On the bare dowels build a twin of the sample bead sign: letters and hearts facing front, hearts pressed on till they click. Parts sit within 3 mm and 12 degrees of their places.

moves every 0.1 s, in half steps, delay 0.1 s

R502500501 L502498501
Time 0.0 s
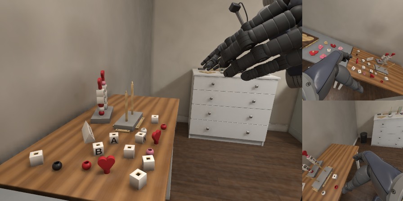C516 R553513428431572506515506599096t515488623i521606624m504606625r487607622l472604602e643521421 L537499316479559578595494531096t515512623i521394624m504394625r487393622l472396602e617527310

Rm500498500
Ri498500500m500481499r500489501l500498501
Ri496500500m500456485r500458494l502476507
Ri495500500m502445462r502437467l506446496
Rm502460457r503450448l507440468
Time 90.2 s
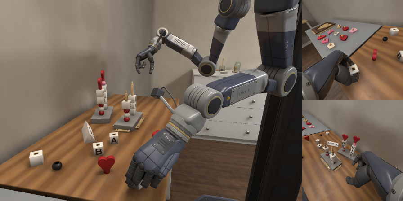C516 R492529484509591460403500477027t515518624i515576625m506543574r490541566l478539560e577521497 L493573341470592524562500578018t515477624i515430625m506457574r490460566l479461559e593520387

Lt500496500i500505500
Lt500496500i500503500
Lt500496499i500505499
Lt500491498i501510497m500500497r500499498l500500498
Lt501487496i502515495r500500497
Li502514496m500500497l501500497
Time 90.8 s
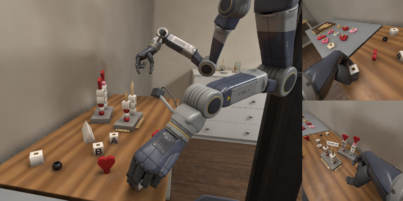C516 R492529484509591460403500477027t515518624i515576625m506543574r490541566l478539560e577521497 L493573341470592524562500578014t515475624i515434626m506457573r490460565l479461559e593520387

Lt501485496i502514496m500500497r500500497
Lm500500497r500500497l501499497e509502484
Lm500500497e516504472
Lm500500497r499500497l500500498e517502470
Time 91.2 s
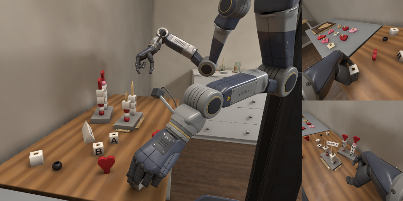C516 R492529484509591460403500477027t515518624i515576625m506543574r490541566l478539560e577521497 L493574341470592524562500578014t515474624i515435625m506456569r491460561l479461556e594520385

Lm500500497l500500498e514502471
Lm500500497r500499497l500500498e512502470
Le512502470
L503490499m500499498l500499499
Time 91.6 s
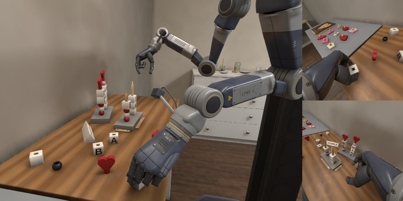C516 R492529484509591460403500477027t515518624i515576625m506543574r490541566l478539560e577521497 L493574341470592524562500578014t515474624i515435625m506456565r490460558l479460553e597520379

L502476501
L500460511500504500500r499499499l500499499
L497444529500510500500
L493440553500516500500
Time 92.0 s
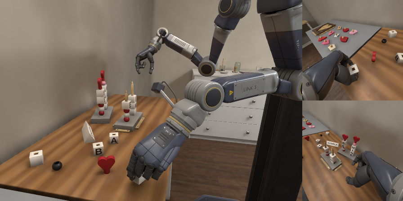C516 R492529484509591460403500477027t515518624i515576625m506543574r490541566l478539560e577521497 L492569342470592524563500578014t515474624i515435625m506455563r490459557l479459552e599520377

L491444574500524500500r500498499l500499499
L488448588500528500500
L486452592500528500500
L486452592500528500500
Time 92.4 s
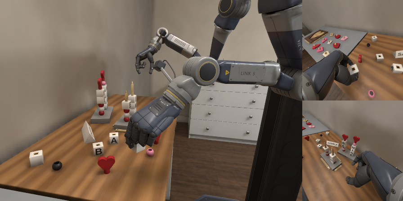C516 R492529484509591460403500477027t515518624i515576625m506543574r490541566l478539560e577521497 L491556358474592528575500567014t515474624i515435625m506455563r490457556l478458551e601520374

L488452592502530501500
L488450592502530501500
L486450592501528498500
L486452592501528498500
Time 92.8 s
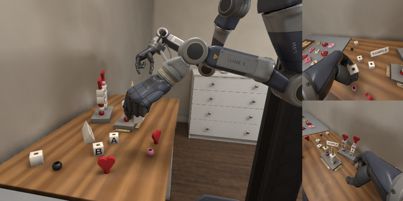C516 R492529484509591460403500477027t515518624i515576625m506543574r490541566l478539560e577521497 L488546378481592533587501549014t515474624i515435625m506455563r490457556l478458550e596522369

L486452592502530501500
L488450592502530501500
L488450592500528500500
L486454594500528500500
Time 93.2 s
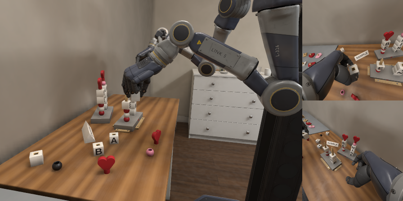C516 R492529484509591460403500477027t515518624i515576625m506543574r490541566l478539560e577521497 L485535399489592537596500529014t515474624i515435625m506455563r490457556l478458550e581527363

L486458594502530501500
L487466596503530499500
L487478601501532498500
L488488599500532500500
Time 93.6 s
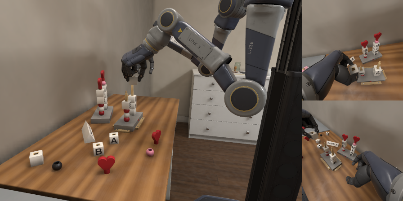C516 R492529484509591460403500477027t515518624i515576625m506543574r490541566l478539560e577521497 L483526421497592538600500507014t515474624i515435625m506455563r490457556l478458550e558527362

L487494596502530501500
L489498580502524501500
L493500553502516501500
L498498527502508501500
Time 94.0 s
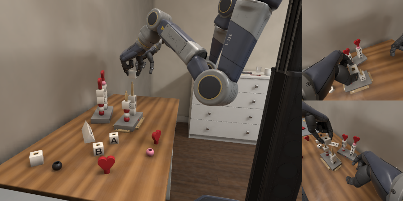C516 R492529484509591460403500477027t515518624i515576625m506543574r490541566l478539560e577521497 L480525441506593537599499485014t515474624i515435625m506455563r490457556l478458550e541523366

L498498510502504501500
hold
L501500498
hold
